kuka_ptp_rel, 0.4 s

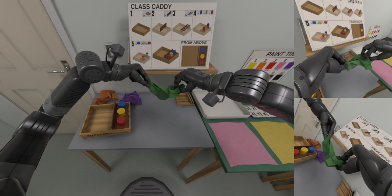R joints 79 66 -62 134 -123 50 -137, 445 -134 332, 40 29 -87, 71 50 49, 3, tips 15 35 124, 24 51 126, 7 55 125, -10 43 56, -22 42 51. L joints 65 32 -42 118 64 -72 69, 451 -6 352, -8 -69 -72, -96 23 -12, 0, tips 16 -38 126, 24 -49 125, 6 -47 126, -10 -43 56, -22 -42 51. Torso joints 297. Base. Head 0 42. Camera 94 -1 612, 72 0 -70, 0 -100 0

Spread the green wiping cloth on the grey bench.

R: PTP_REL {A1 -0.09, A2 0.70, A3 0.11, A4 0.17, A5 0.47, A6 -0.41, A7 -0.38}
R: GRIP(0.0)
L: PTP_REL {A1 1.45, A2 -0.32, A3 0.09, A4 -0.31, A5 0.84, A6 -1.01, A7 -0.78}
